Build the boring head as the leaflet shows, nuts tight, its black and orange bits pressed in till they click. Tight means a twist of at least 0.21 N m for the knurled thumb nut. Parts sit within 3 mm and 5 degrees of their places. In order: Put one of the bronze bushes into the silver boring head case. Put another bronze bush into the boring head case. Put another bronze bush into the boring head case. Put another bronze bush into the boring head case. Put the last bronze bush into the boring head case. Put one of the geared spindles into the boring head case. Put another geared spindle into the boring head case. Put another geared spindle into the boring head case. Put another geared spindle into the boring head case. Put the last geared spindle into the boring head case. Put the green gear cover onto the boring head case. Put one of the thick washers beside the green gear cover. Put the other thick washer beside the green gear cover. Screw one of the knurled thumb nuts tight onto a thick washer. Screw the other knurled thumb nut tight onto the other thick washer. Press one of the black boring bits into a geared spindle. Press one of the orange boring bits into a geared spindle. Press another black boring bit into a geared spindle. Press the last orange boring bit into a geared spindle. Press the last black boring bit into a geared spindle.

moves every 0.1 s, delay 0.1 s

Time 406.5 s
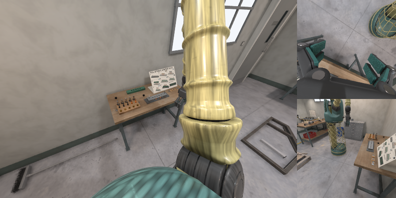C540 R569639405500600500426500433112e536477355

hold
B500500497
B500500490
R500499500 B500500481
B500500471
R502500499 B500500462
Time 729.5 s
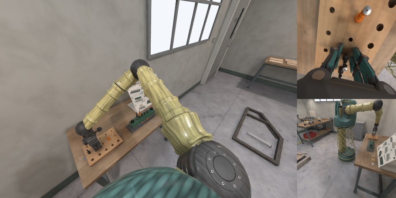C540 R404684335500600500569500427031e489559389

hold
R499500500500500500469
hold
hold
hold
hold
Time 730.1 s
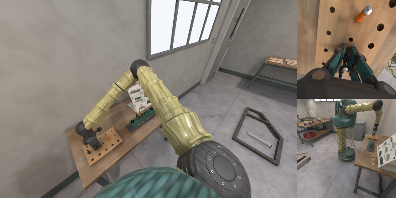C540 R404684336500600500569500427015e488559389

hold
R500494500
R500484500
R505472503e514483503
R513463510e528478507
R523462520e539476509
R533470528e547480510
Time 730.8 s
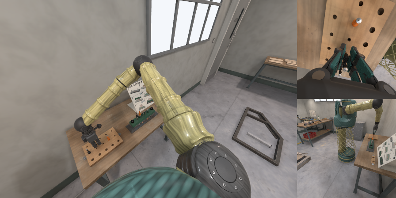C540 R407673338500600500569500427015e495552390

R539477533e554485511
R541482535e557489510
R541483535e557491507
R541484534e558494505
R541484535e557494502
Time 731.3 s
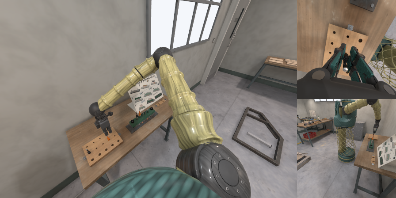C540 R426660355500600500569500427015e523544396

R541484535e558495500
R541484535e557497497
R542484535e558500495
R541483535e557502493
R540483535e555504491
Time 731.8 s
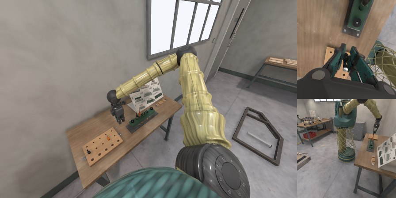C540 R448652374500600500569500427015e555542395

R540484535e553506489
R541484535e551507487
R541484535e549510486
R541484535
R538490533
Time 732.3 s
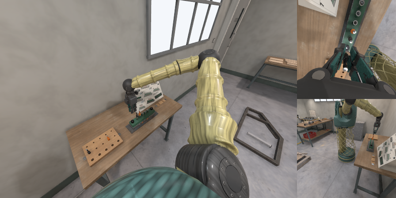C540 R470643393500600500569500427015e584547389

R532500529
R524515522
R516530515
R510536508e504513501
R505532503
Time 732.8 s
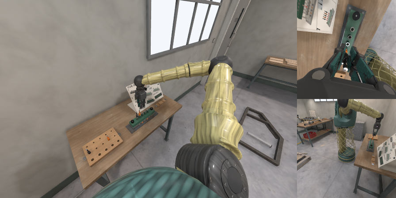C540 R485647406500600500569499427015e598553385

R501522500
R499511499
R499504498500500501500
R499501498
hold
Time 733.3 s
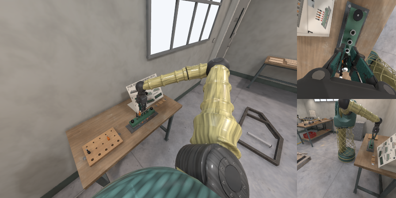C540 R487657407500600500569500427015e597555386

R499500500
hold
hold
hold
R504502499
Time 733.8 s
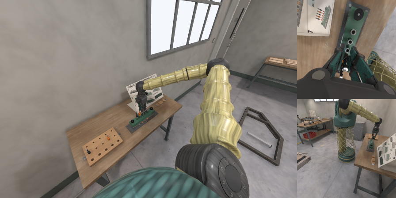C540 R486657407500600500569500427015e596555386

R506504499
R505505499
R501505499
R499505499
R499505499
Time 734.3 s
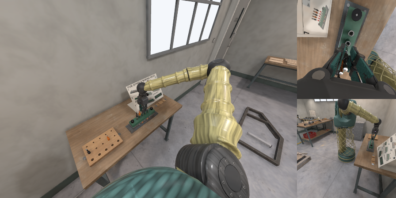C540 R488660407500600500569500427015e598556385

R500506500
R500507500
R500508499
R500509499
R500510499
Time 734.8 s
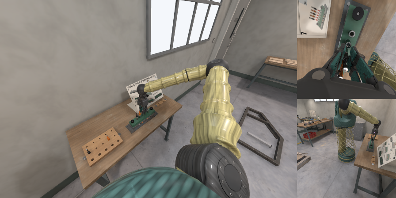C540 R488663407500600500569500427015e597557386

R500511499
R500511499
hold
hold
R500504499
R500501499e501503500
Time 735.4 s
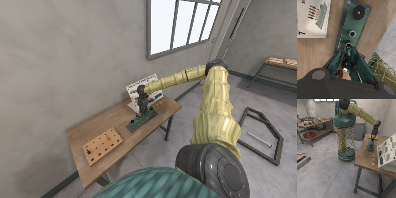C540 R488665408499600500569500427015e596557387

R500498499
R500495499
hold
hold
R500499499
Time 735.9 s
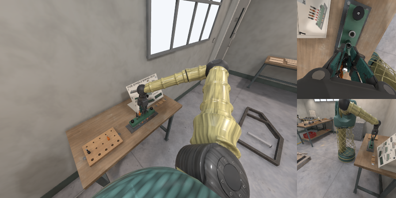C540 R488664407500600500569500427015e596557386

R501501499500500500512
R500501499
hold
R499500499
R499499499
